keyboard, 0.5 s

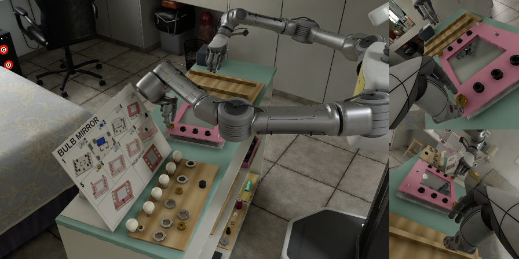R 92 793 1571, -10 98 -14, -57 -18 -80, 36, tips 14 25 134, 26 77 135, 7 77 135, -11 43 72. L -99 841 1223, 0 100 0, -36 0 -93, 14, tips 15 -29 134, 16 -70 136, 7 -49 68, -11 -46 61. Base. Camera 1740, 0 59 81, 100 1 0

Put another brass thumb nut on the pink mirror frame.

R> s1 L> d13 r35 s107 q13 z17 thumb -1 9 0 index 0 -13 -1 middle -1 -1 9 ring 0 2 9
